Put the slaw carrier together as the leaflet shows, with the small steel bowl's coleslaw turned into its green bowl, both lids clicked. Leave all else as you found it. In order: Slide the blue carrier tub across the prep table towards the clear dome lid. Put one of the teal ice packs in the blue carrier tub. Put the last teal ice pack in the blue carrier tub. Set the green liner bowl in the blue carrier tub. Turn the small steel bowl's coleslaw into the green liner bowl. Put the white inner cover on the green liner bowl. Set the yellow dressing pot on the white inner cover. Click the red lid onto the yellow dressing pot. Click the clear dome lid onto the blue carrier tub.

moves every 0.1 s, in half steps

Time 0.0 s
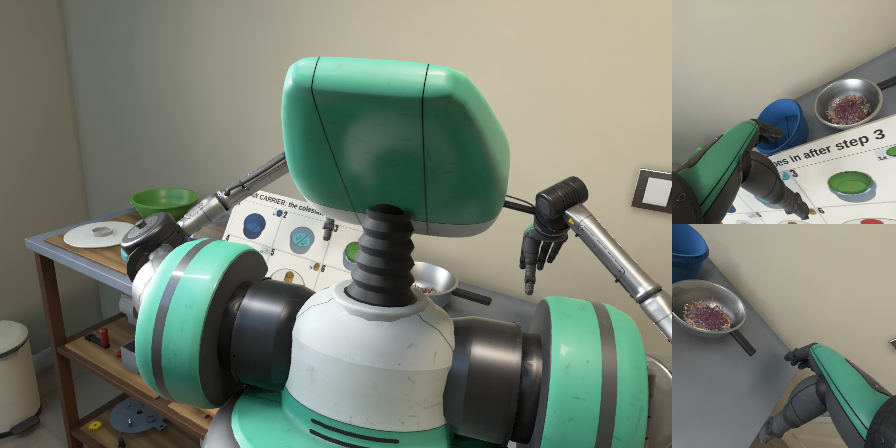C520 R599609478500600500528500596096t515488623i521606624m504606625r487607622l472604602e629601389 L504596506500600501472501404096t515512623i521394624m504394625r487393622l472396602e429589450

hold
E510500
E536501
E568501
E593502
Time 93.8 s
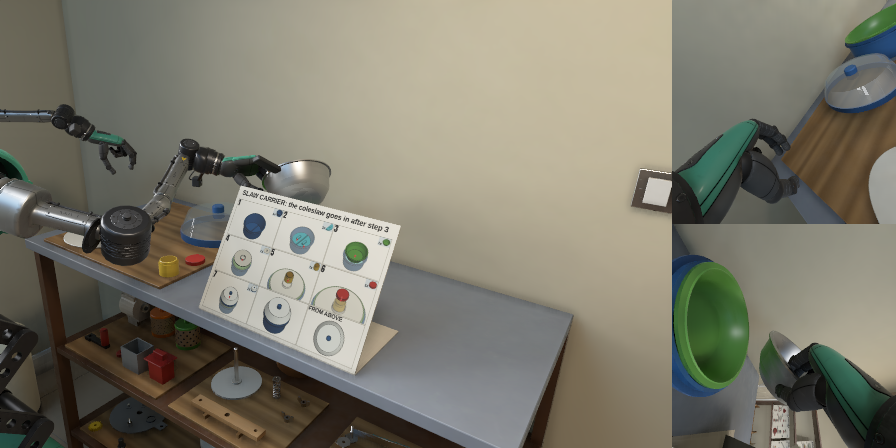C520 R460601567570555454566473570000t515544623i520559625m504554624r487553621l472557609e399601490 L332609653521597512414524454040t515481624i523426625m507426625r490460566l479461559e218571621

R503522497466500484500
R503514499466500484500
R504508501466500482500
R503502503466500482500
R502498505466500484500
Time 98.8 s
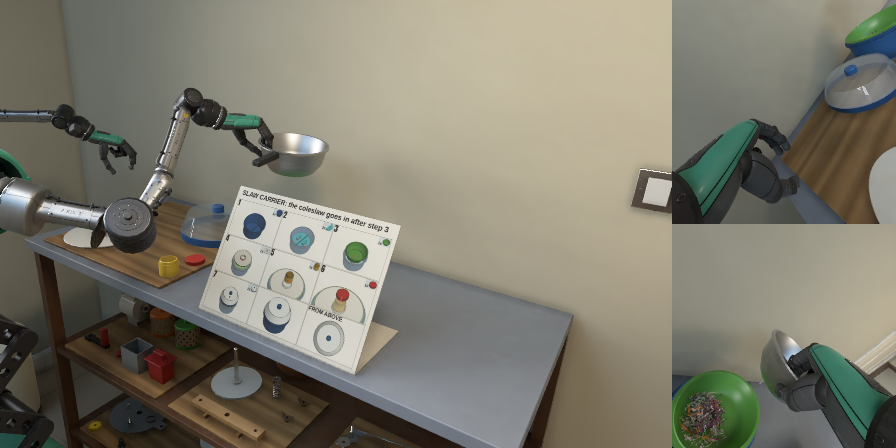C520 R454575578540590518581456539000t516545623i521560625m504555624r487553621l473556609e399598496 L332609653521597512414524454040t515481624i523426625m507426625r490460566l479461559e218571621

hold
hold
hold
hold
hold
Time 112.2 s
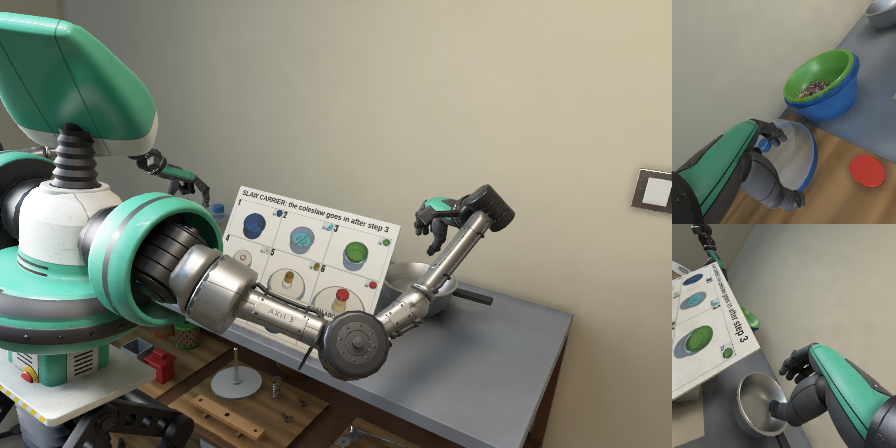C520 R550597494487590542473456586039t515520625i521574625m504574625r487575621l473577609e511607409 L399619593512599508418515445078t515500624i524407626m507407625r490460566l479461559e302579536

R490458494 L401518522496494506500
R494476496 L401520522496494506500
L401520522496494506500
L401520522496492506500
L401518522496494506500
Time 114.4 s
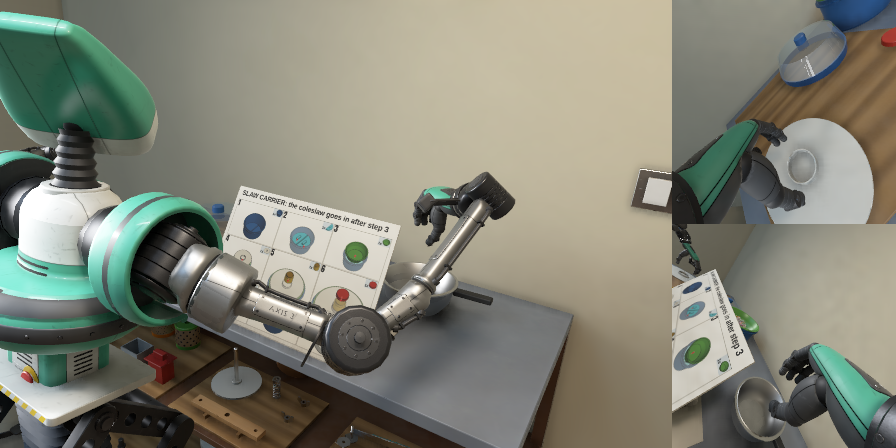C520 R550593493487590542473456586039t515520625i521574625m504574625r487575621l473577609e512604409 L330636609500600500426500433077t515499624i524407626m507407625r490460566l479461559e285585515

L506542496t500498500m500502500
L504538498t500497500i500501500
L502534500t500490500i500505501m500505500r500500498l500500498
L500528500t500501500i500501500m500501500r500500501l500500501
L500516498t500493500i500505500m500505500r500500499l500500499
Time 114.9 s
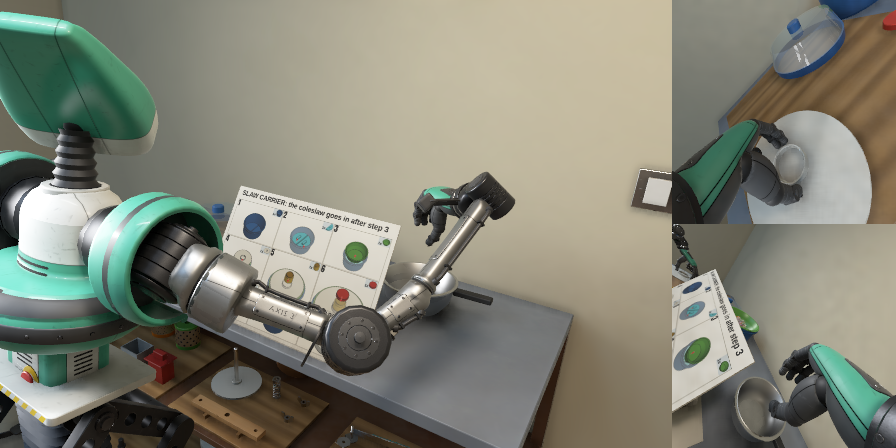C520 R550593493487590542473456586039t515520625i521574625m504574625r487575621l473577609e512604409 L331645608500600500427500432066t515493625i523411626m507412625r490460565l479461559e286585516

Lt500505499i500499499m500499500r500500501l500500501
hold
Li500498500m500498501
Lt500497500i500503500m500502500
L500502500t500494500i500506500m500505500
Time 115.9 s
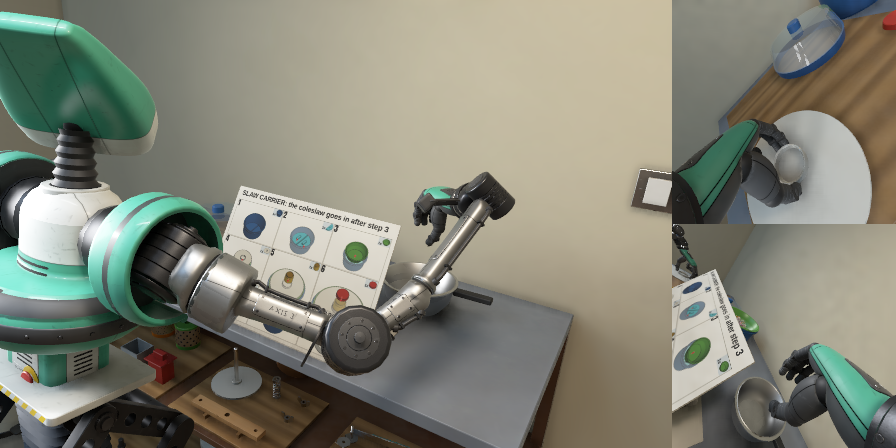C520 R549593494487590542473456586039t515520625i521574625m504574625r487575621l473577609e512604409 L331645608500600500427500432056t515490624i524419625m506419625r490460566l479461559e286585515

Lt500499500m500499500
Lt500491500i500502500m500501500l500500499
Lt501483499i499507500m500503500r500500497l501500497
Lt501481498i499509499m500508499
Lt501483498i499510499m500509498r500500497
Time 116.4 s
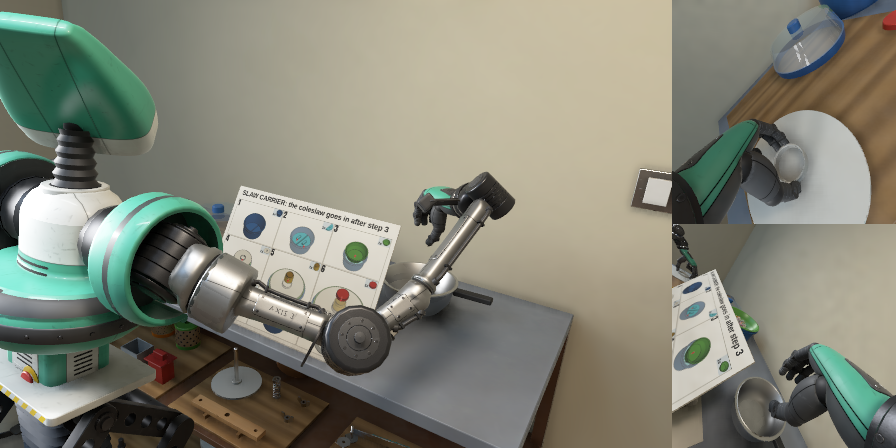C520 R549593494487590542473456586039t515520625i521574625m504574625r487575621l473577609e512604409 L331645608500600500427500432052t515487624i524419625m506420625r490460563l479461557e286585516

Lt501483498i499511499m500510498r500500497l501500498
Ll501500498
L500498498r500500497l500500498
L500492498r500500497l500500498
L500482500
L500466500t501482497r500499498l500499498
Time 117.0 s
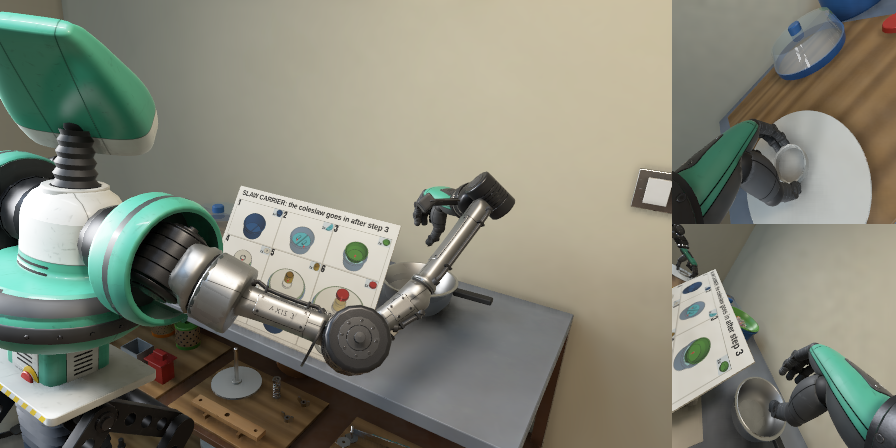C520 R549593494487590542473456586039t515520625i521574625m504574625r487575621l473577609e512604409 L331642608500600500427500432052t515487625i524419625m506421625r490460559l479461553e285585515

L500456500
L500456500
L500460500r499499498l500499499
L500476500
hold
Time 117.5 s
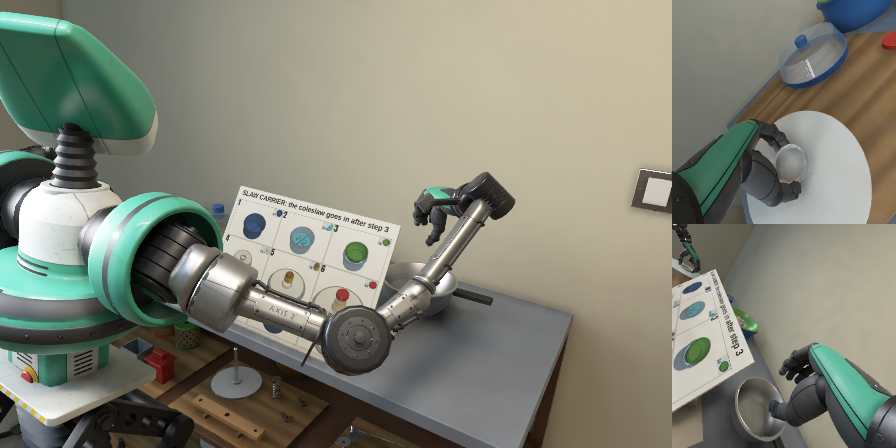C520 R550593494487590542473456586039t515520625i521574625m504574625r487575621l473577609e512604409 L331633608500600500427500432052t515487624i524419625m506421625r490459556l478459552e285584515

L500498500r500498499l500499499
Le500506500
hold
hold
L526486497
L554478494
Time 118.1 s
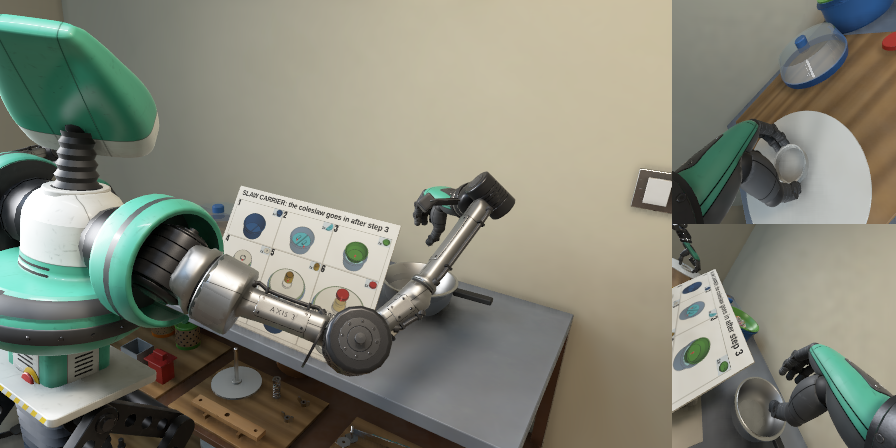C520 R550593494487590542473456586039t515520625i521574625m504574625r487575621l473577609e512605409 L331633608500600500427500432052t515487624i524419625m506421625r490457556l478458551e285585515

L580468491
L595462488
R500500500 L603460486
L603460488
L603460488
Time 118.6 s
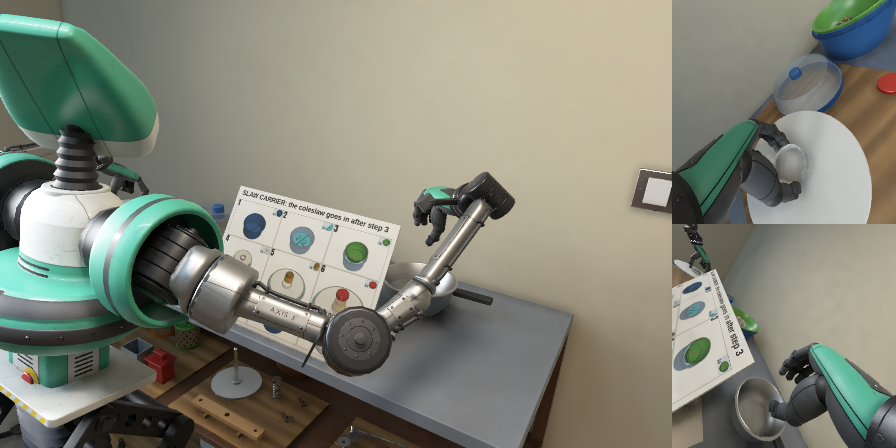C520 R549593494487590542473456586039t515520625i521574625m504574625r487575621l473577609e512605409 L358623605500600500427500432052t515487624i524419625m506421625r490457556l478458551e290583523

L603460488
L603464488e540482550
L605468488e544478550
L607474486502500500500e548476550
L605480486e554478548
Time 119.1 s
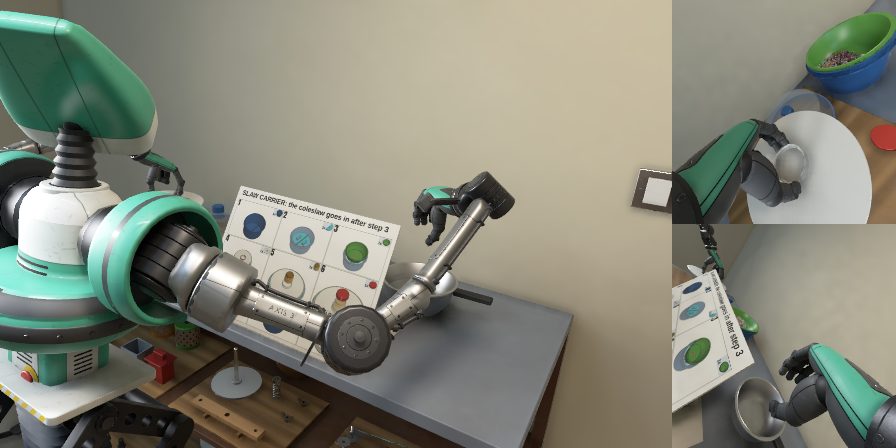C520 R549593493487590542473456586039t515520625i521574625m504574625r487575621l473577609e512604409 L386614602500600500427500432052t515487624i524419625m506421625r490457556l478458551e301578536

L607484488
L609488488
L609494486
L607498486
L609500486e585480535
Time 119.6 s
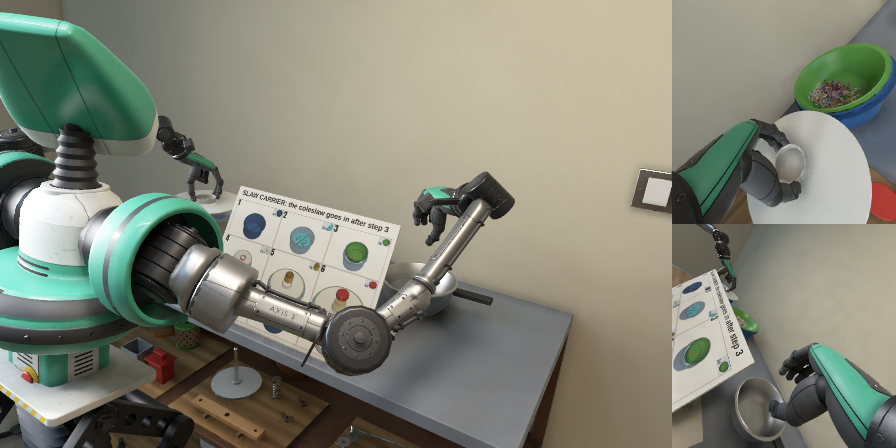C520 R549593494487590542473456586039t515520625i521574625m504574625r487575621l473577609e512605409 L415612599500600500427500432052t515487624i524419625m506421625r490457556l478458551e320573548

L609500486
L609496486
L609498486
L609498486
L609498486e600486504
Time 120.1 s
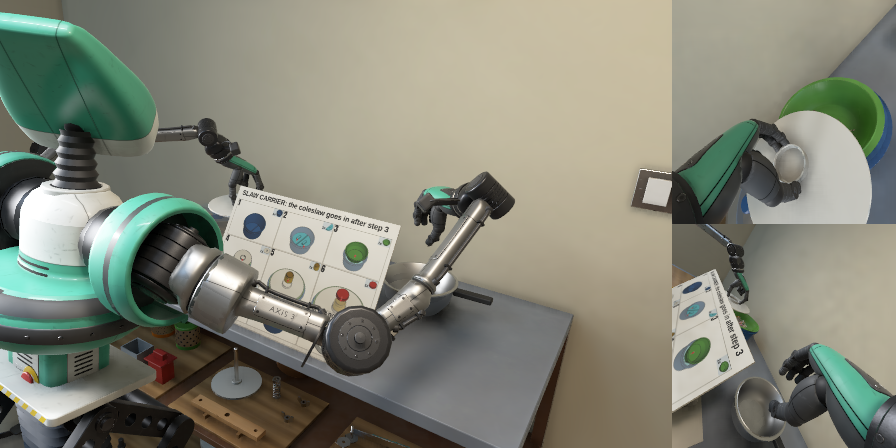C520 R549593494487590542473456586039t515520625i521574625m504574625r487575621l473577609e512605409 L444612595500600499426500432052t515487624i524419625m506421625r490457556l478458551e345570554

L609498488
L605498488
L580506491
L550512494
L520508499
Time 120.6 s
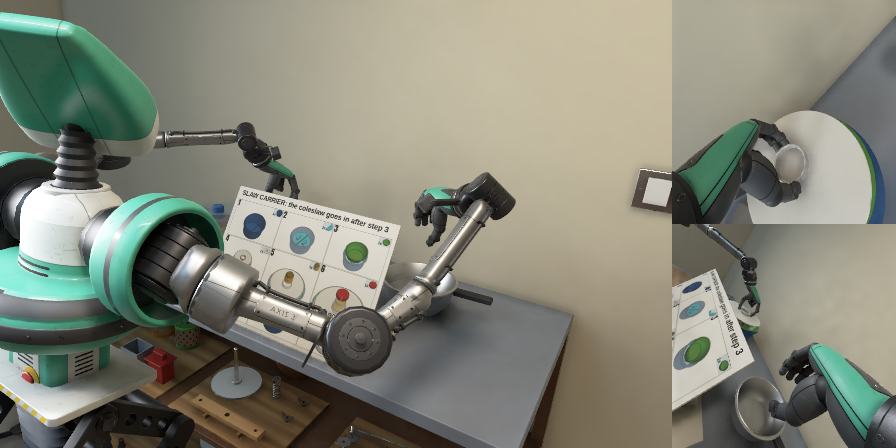C520 R550593494487590542473456586039t515520625i521574625m504574625r487575621l473577609e512605409 L468614592500600499426499432052t515487624i524419625m506421625r490457556l478458551e368570552

hold
hold
hold
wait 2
L500498500
hold
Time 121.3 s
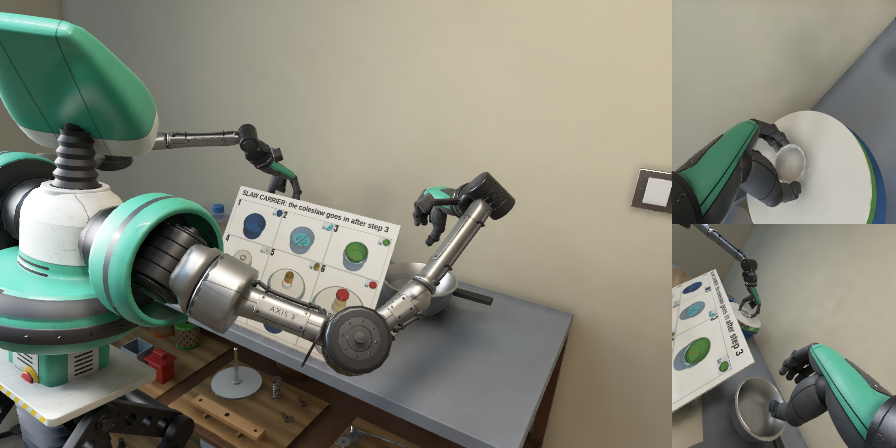C520 R549593494487590542473456586039t515520625i521574625m504574625r487575621l473577609e512605409 L469614592500600500426500432052t515487624i524419625m506421625r490457556l478458551e369570551

hold
L502506500
L504516502
L502520502500500502500
L500520500
L500518500
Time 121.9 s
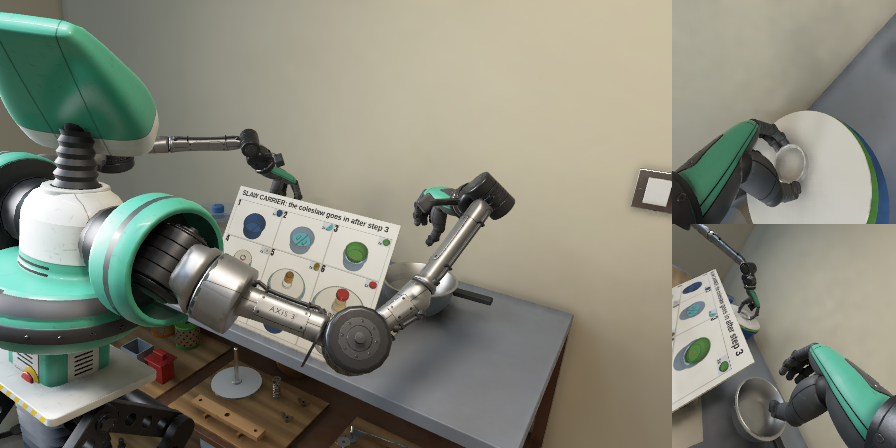C520 R549593494487590542473456586039t515520625i521574625m504574625r487575621l473577609e512605409 L469618593499600500426499432052t515487624i524419625m506421625r490457556l478458551e370572551

L500518500
L500510500t502482498
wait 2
L500504498t502486499i499507500m499506499
L498500498t501495500i500502500m500502500
Lt500501500i500499500m500499500
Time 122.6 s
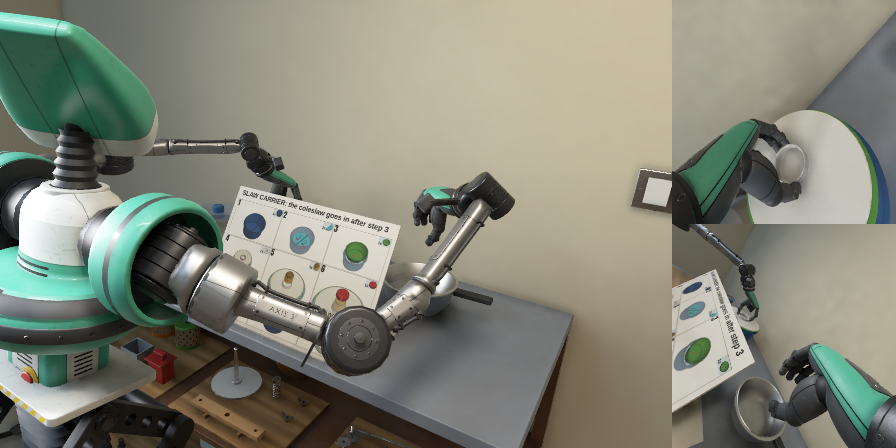C520 R549593494487590542473456586039t515520625i521574625m504574625r487575621l473577609e512605409 L469620593500600500426500432053t515488625i524419626m506420625r490457556l478458551e370573552

L500500500t500501500i500499500
Lt500502500i500498500m500498500
L500496500t500502500i500497500m500498500
L498482498t500505500i500494500m500494500r500501501l500501501
L494466496500504500500t500507500i500492500m500491500r500501502e494482500
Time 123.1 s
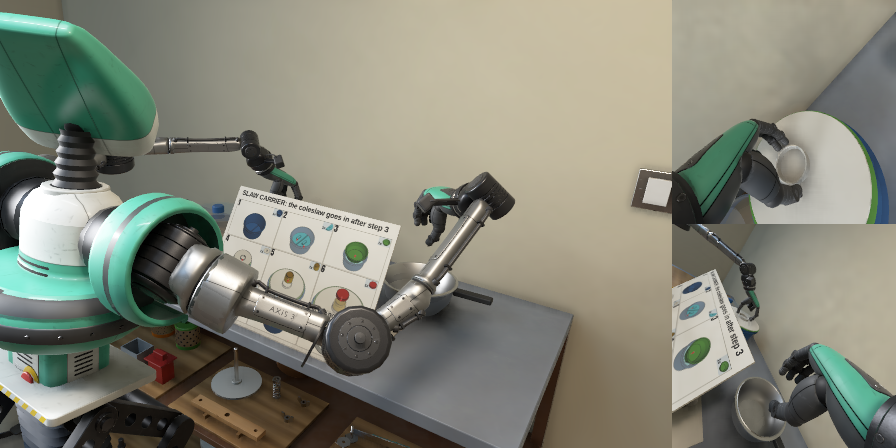C520 R549593494487590542473456586039t515520625i521574625m504574625r487575621l473577609e512605409 L469617592500600500426500432063t515493625i524414626m506415625r490458556l478459551e370572552

L471466485500514500500r500502506l501502505e462482506
L445478470500526500500r500501504l501501503e429492513
L422492457500538500500i499500500l501501506e401506514
L408502448500546500500r500502503e386512507
L402508446498550500500r500502503l500501504e384518499
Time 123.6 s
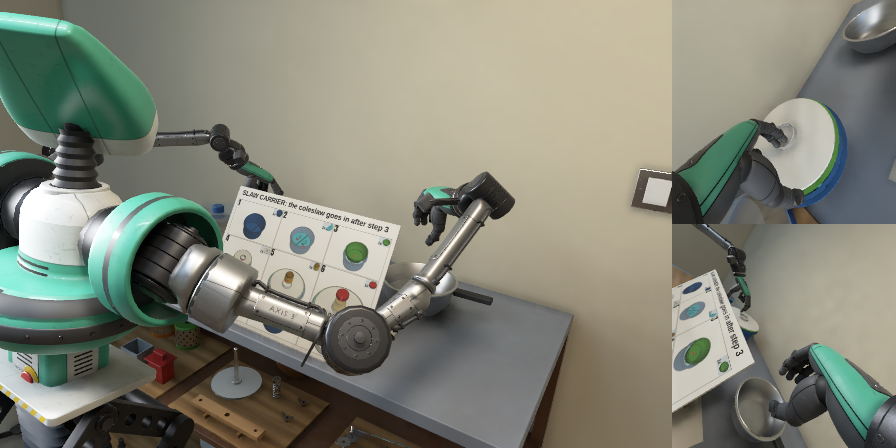C520 R549593494487590542473456586039t515520625i521574625m504574625r487575621l473577609e512605409 L451614583500600502409501458072t515497625i523410626m506410625r490460562l479461558e350571554

L402510444496550500500r500501503l500500502e392522492
L404512444496550500500
L404514444498550502500r500499501
L404520446498550502500r500499501
L404524446498550500500r500499501
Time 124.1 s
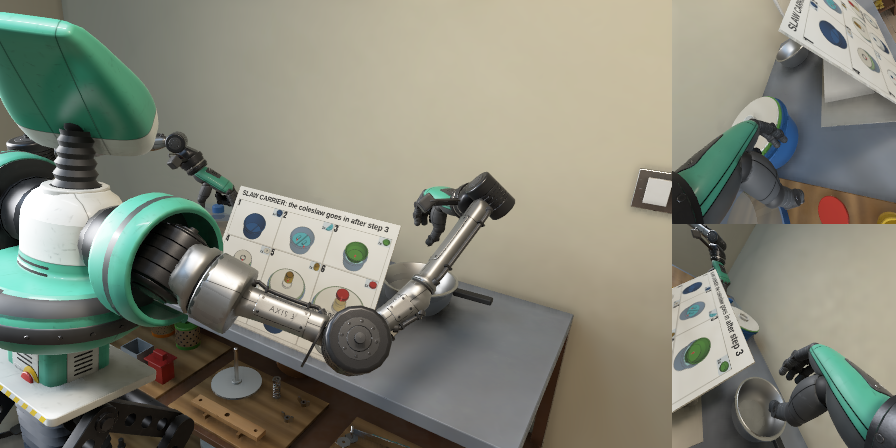C520 R549593494487590542473456586039t515520625i521574625m504574625r487575621l473577609e512605409 L426618568500600502400500502073t515497624i523410626m506410625r490460565l478461559e324577550

L406530446496550500500r500500501
L408534448496550502500r500500501
L408538448498550502500
L412538450498548500500
L428532459498540500500
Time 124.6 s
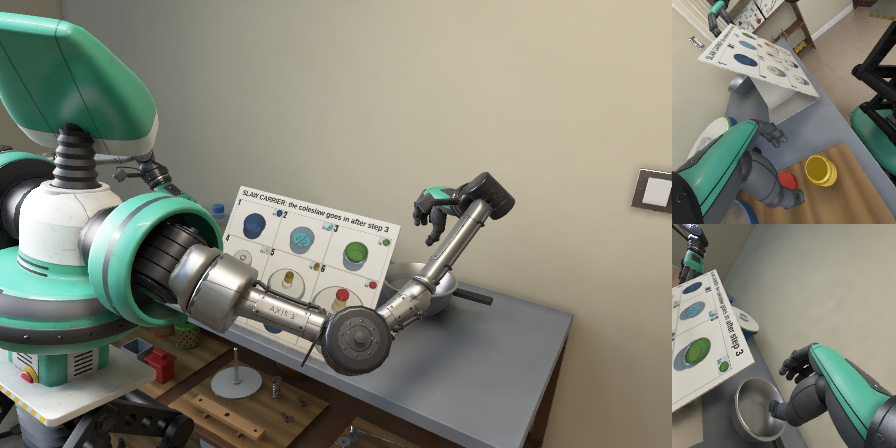C520 R549593494487590542473456586039t515520625i521574625m504574625r487575621l473577609e512605409 L402628555501600502410500544073t515497624i523410626m506410625r490460566l478461559e305582539

L447524470498530502500
L471514483498516502500
hold
hold
L500500500
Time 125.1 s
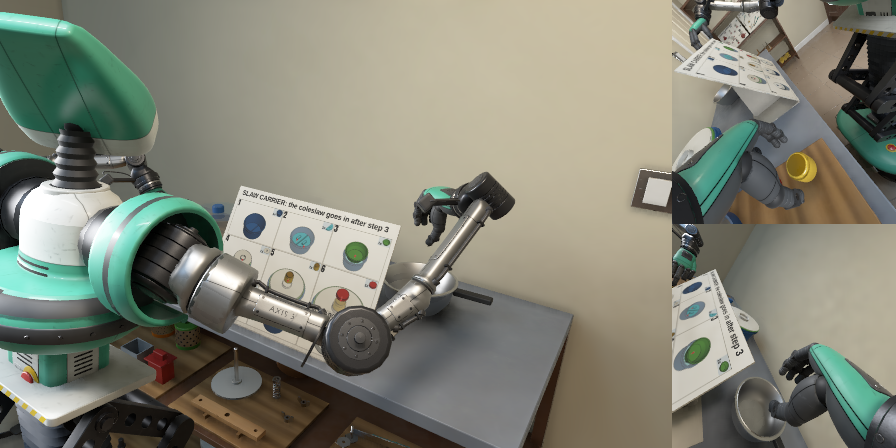C520 R549593494487590542473456586039t515520625i521574625m504574625r487575621l473577609e512605409 L397630552500600501415500553073t515497624i523410626m506410625r490460566l478461559e301583536

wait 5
L500500500
L500502500500502500500
hold
hold
hold
L504514500t500495500i500504500m500504500
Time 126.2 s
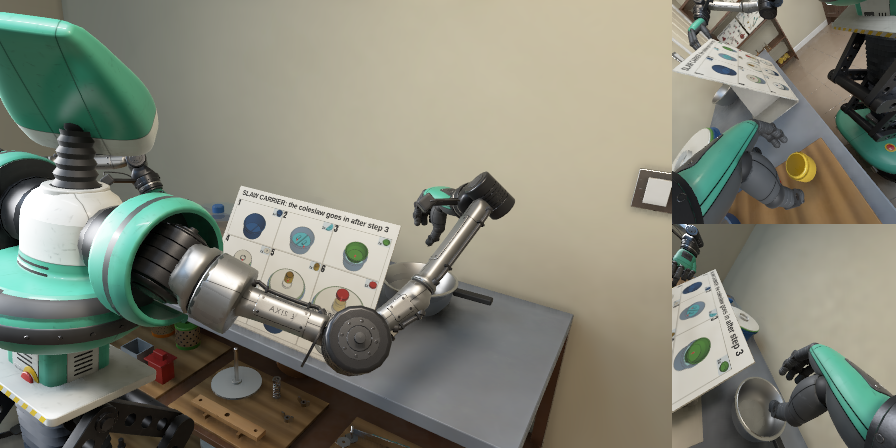C520 R549593494487590542473456586039t515520625i521574625m504574625r487575621l473577609e512605409 L397631552500600501416500554073t515497624i523410626m506410625r490460566l478461559e302583536

L508530500i500501500m500502500
L508540500t500499500m500502500
L504542500t500498500i500501500m500501500e504498504
L502538500t500492500i500505500m500505500r500500498l501500499e502500502
L500530500500498500500t500501500i500499500m500501500r500499500l501500500
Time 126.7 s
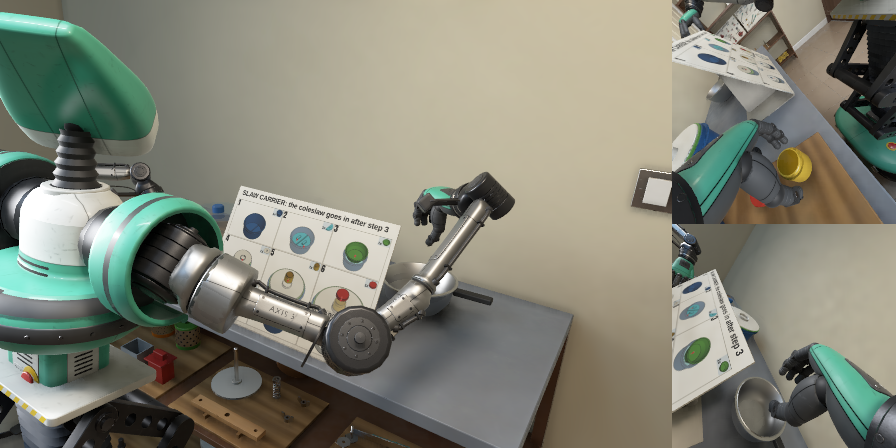C520 R549593494487590542473456586039t515520625i521574625m504574625r487575621l473577609e512605409 L399640552500600501416500554063t515492625i523413626m506413625r490460566l479461559e303584538

L500520500t500494500i500502500m500504500r500500499l500500499
Lt500503500i500499500m500499500r500500501l500500501
hold
hold
Lt500498500i500502500m500503500
Lt500496500i500504500m500505500
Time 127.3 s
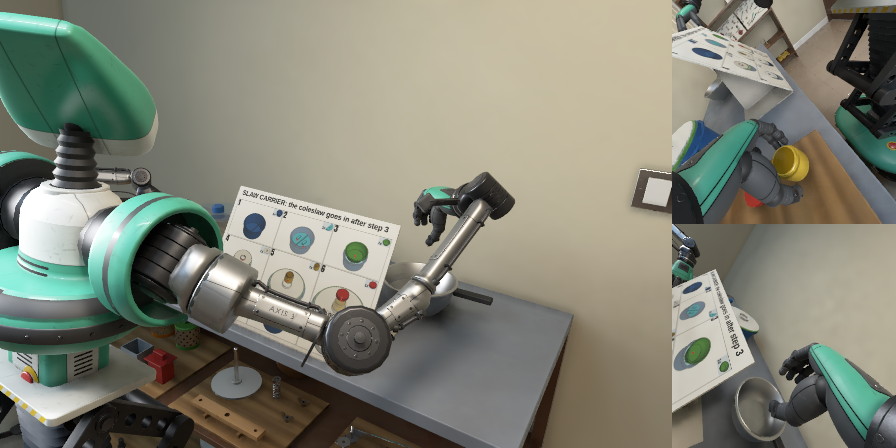C520 R549593493487590542473456586039t515520625i521574625m504574625r487575621l473577609e512605409 L399643552500600500415500553061t515491625i523414626m506416625r490460566l479461560e303584538

Lm500505500
Lt500496500i500504500m500505500
Lt500496500i500504500m500505500
Li500504500m500505500
Lt500496500i500505500m500505500
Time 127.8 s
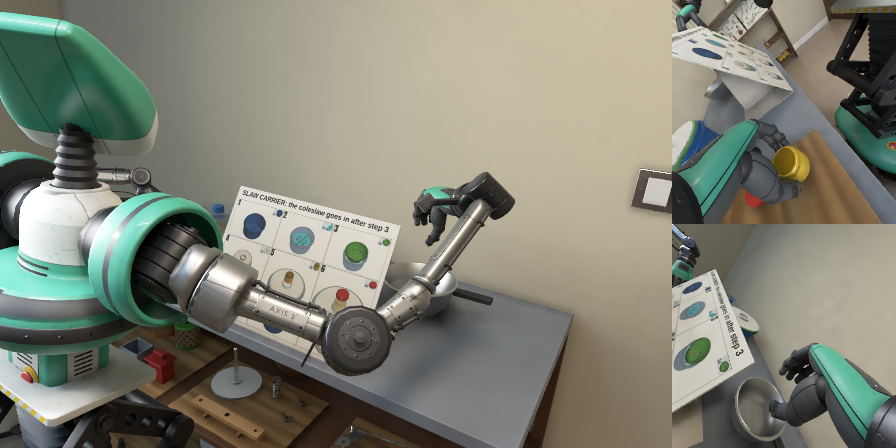C520 R549593494487590542473456586039t515520625i521574625m504574625r487575621l473577609e512605409 L399643552500600500415500553048t515485625i523421626m506423625r490460566l479461560e303584538

Lt500496500i500505500m500505500
Lt500501500i500506500m501500500
Lt500499500i500501500m500501500
L498498498t500492499i500503499m500503499r500500499l500500499
L498490498t501484498i500505499m500507498r500500497l500500497
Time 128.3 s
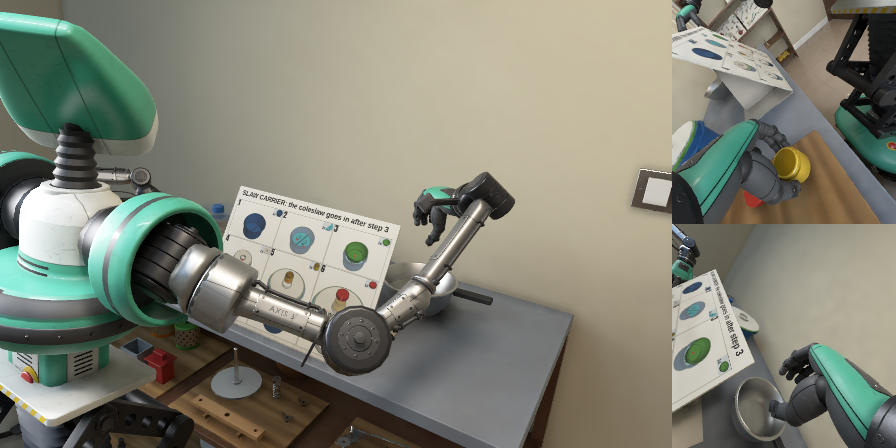C520 R549593494487590542473456586039t515520625i521574625m504574625r487575621l473577609e512605409 L399643552500600500415500553045t515484625i524424625m506425625r490460565l479461559e303584538

L500482500t501481496i499508498m500509497
L500468500t501483497r500500497
L500456500t501482497i499510499m500510498r500500497l501499498
L502454500i499510499l501499498
L502462500r500500497l501499498
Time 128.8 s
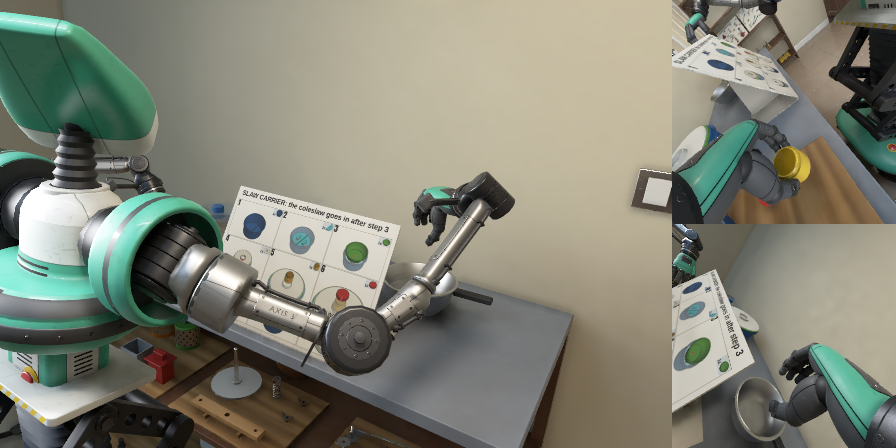C520 R549593493487590542473456586039t515520625i521574625m504574625r487575621l473577609e512605409 L399633552500600501415500553043t515483624i524425626m507426625r490460561l479460555e303583537

L500478500r500500497l500500498
hold
Lr500499497l500500498
hold
L502496502
L518484511500492500500r499499499l500499498
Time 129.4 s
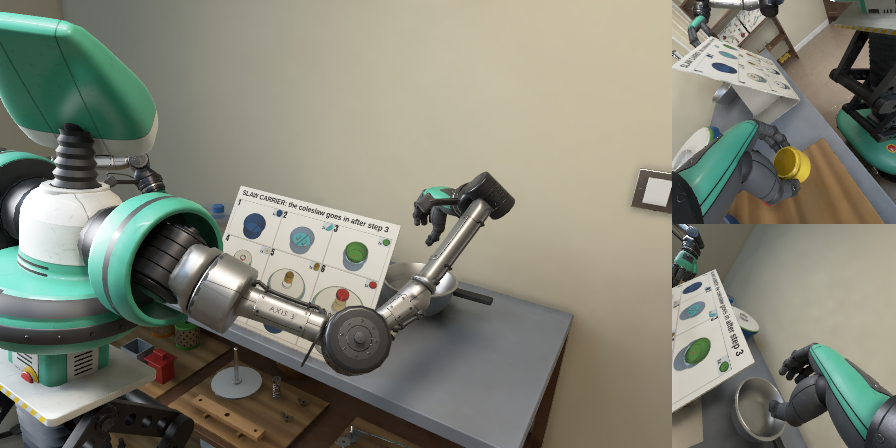C520 R549593494487590542473456586039t515520625i521574625m504574625r487575621l473577609e512605409 L399631552500600500415500553043t515483624i524425626m507426625r491459557l479459552e303583537

L537472522500482500500
L557458532500474500500
L570448539500468500500r500498499e549480534
L576444543500464500500e555476534
L576448543502464500500
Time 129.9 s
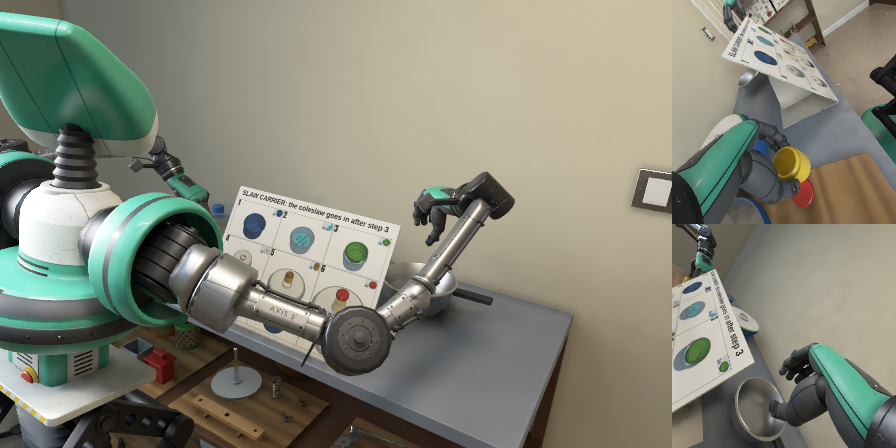C520 R549593494487590542473456586039t515520625i521574625m504574625r487575621l473577609e512605409 L414620561500600499405500531043t515483624i524425626m507426625r490457556l478458551e314579545

L578454545502464500500
L580460547502462500500
L582468547502462500500
L584474549502464498500e573478521
L588482550502464498500e579476517
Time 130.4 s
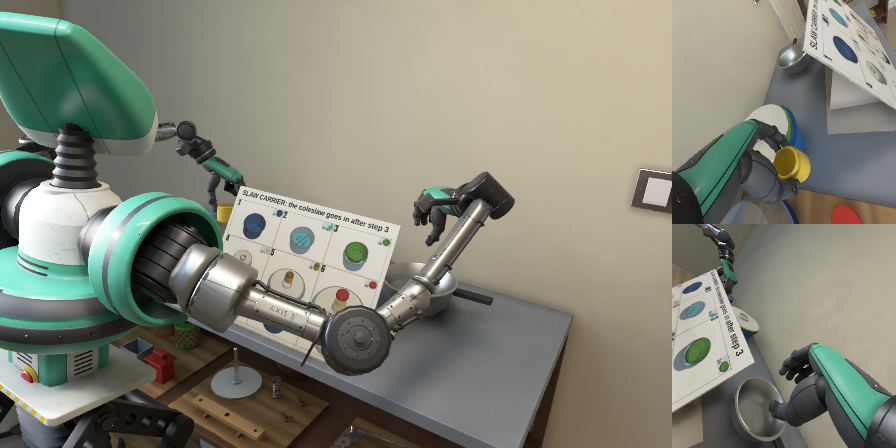C520 R549593494487590542473456586039t515520625i521574625m504574625r487575621l473577609e512605409 L436610573500600499400500498043t515483624i524425626m507426625r490457556l478458551e332574552

L588486552502464500500e588480514
L590490552502464500500t502481496e592482508
L590494552502462500500e594480500
L588494552504462498500
L582494549504466498500
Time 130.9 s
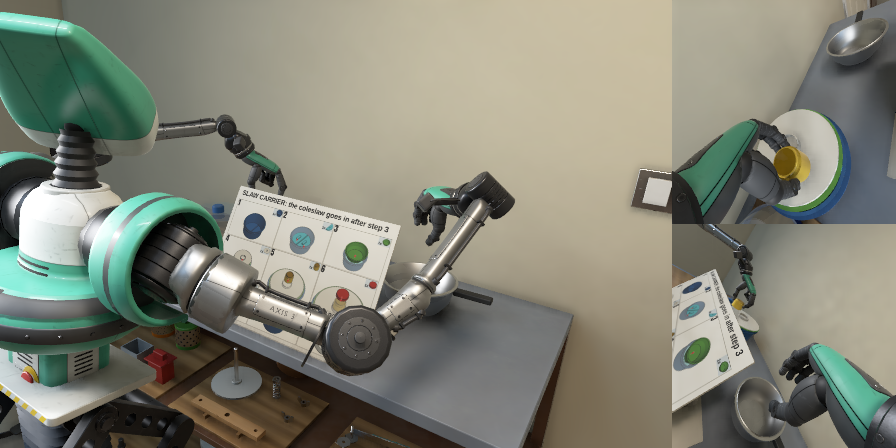C520 R549593494487590542473456586039t515520625i521574625m504574625r487575621l473577609e512604409 L460608587500600499406499465043t516483624i524425626m507426626r490457556l478458551e358569553

L559506536504476500500
L533518521502486500500
L512516508
L502506502502498498500
hold
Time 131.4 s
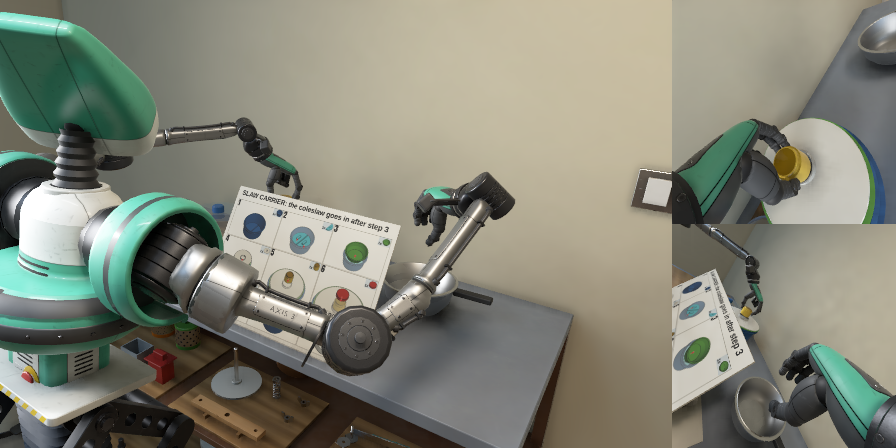C520 R549593494487590542473456586039t515520625i521574625m504574625r487575621l473577609e512605409 L469610592500600500411500454043t516483624i524425626m507426626r490457556l478458551e368570551

hold
hold
hold
hold
L502506504
L504514506
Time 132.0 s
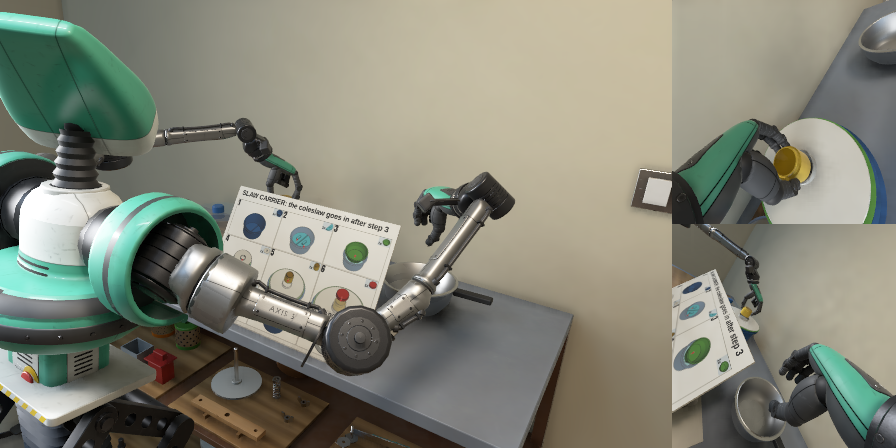C520 R549593494487590542473456586039t515520625i521574625m504574625r487575621l473577609e512605409 L469611593500600500411500454043t516483624i524425626m507426626r490457556l478458551e369570551

L504518504
L502518502
L500518500
L500518498
L498512500
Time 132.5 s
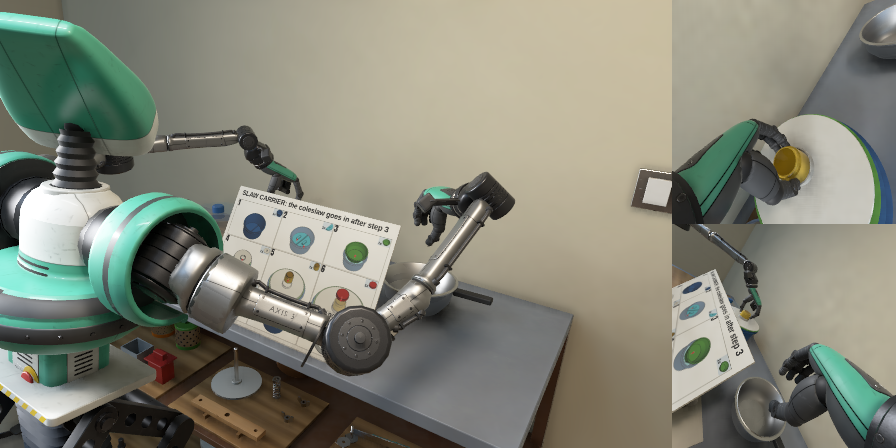C520 R549593494487590542473456586039t515520625i521574625m504574625r487575621l473577609e512605409 L469615593501600500411501454043t516483624i524425626m507426625r490457556l478458551e369572552

L498506500500500502500
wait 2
L498504500t501486498i499507499m500507498
L498500500t500495500i500502500m500502500
Lt500501500i500499500m500499500
L500500500t500501500i500499500m500499500
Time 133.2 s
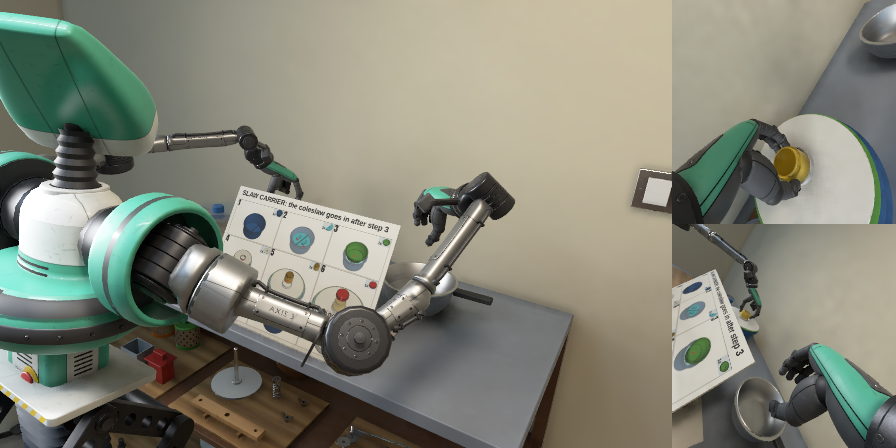C520 R549593494487590542473456586039t515520625i521574625m504574625r487575621l473577609e512605409 L469615593500600500411500454046t516485624i524424626m507425626r490457556l478458551e369572552

Lt500501500i500498500m500498500
L500496498t500502500i500497500m500497500
L498480498t500505500i500494500m500493500r500501501l500501501e500484498
L494460498t500510500i500490500m500488500r500501502
L474452491t500510500i500489500m500488500r500502506l500501504
L449456480r500501504l500501504
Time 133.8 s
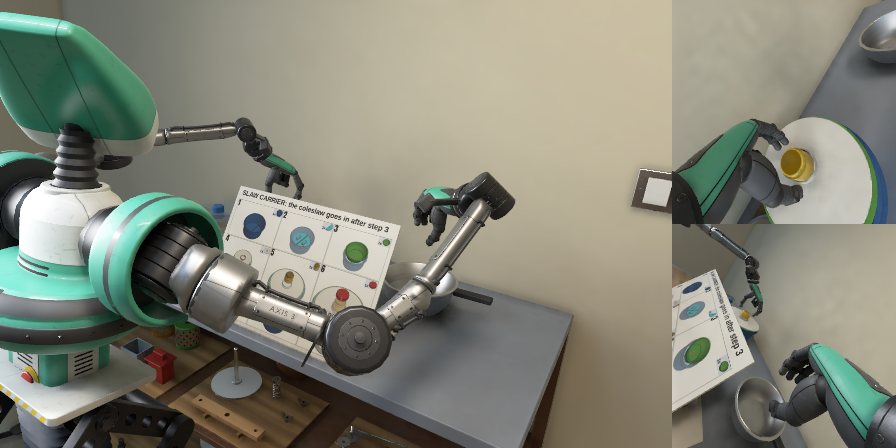C520 R550593493487590542473456586039t515520625i521574625m504574625r487575621l473577609e512605409 L467609592500600500411500454066t516494625i524413626m507413626r490458558l478460552e367569552

L421462471r500503505l501501506
L403472464r500502504
L395480462l501501504e390492499
L395488462r500500502l500500502e390496490
L399500462e396506486
